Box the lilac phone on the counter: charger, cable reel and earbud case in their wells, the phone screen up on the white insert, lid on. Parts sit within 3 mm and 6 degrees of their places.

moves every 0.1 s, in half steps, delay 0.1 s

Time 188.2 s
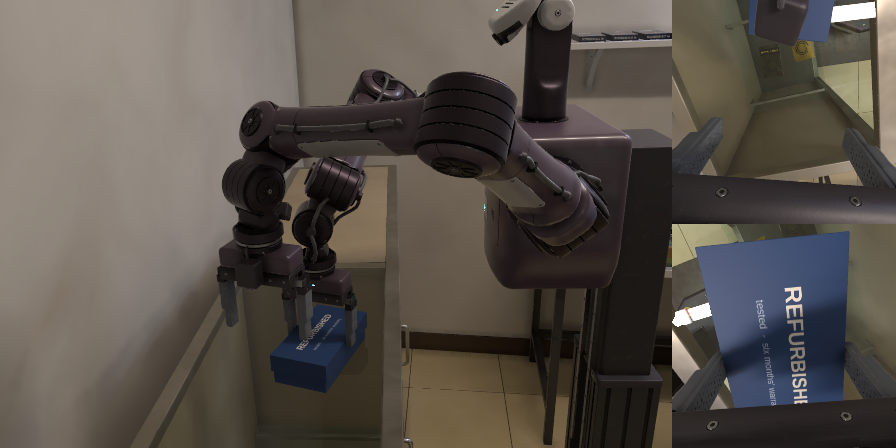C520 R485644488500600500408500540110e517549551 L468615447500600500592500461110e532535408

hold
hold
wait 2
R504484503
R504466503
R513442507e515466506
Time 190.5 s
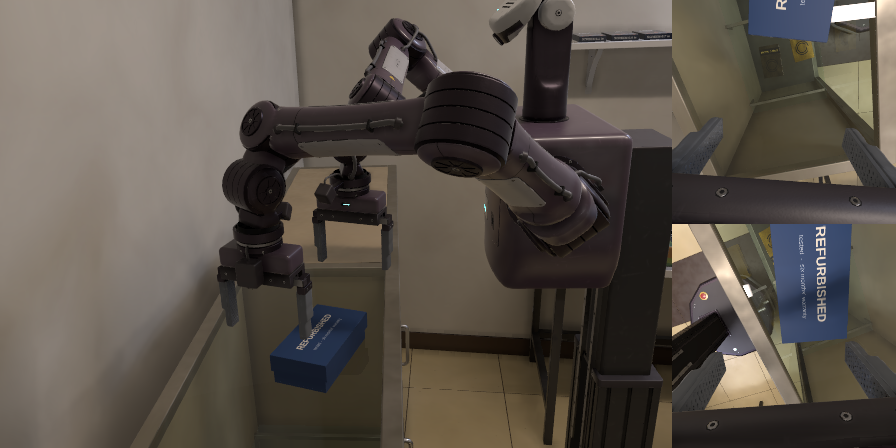C520 R501613496500600500408500540110e530527566 L468615447500600500592500461110e532535408

hold
hold
hold
R504498503
hold
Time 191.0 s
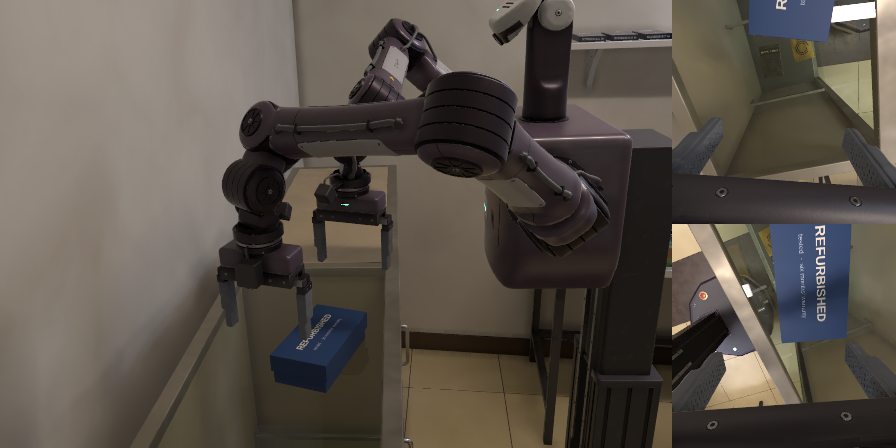C520 R501613496500600500408500540110e530527566 L468615447500600500592500461110e532535408

hold
hold
hold
hold
hold
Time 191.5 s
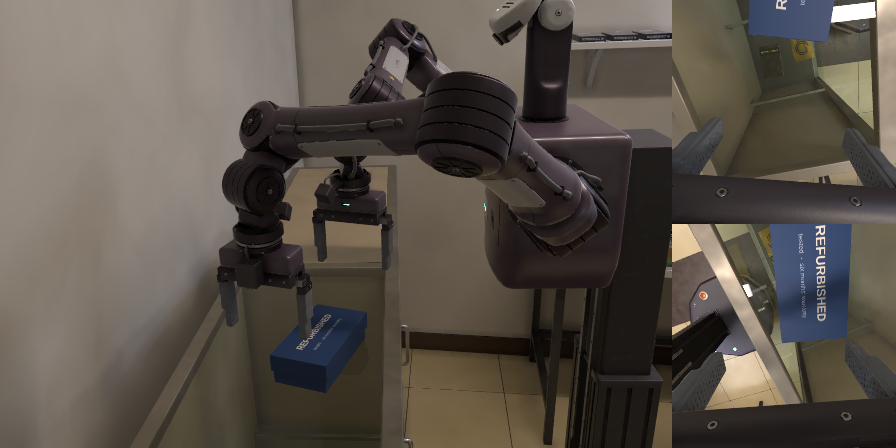C520 R501613496500600500408500540110e530527566 L468615447500600500592500461110e532535408

done
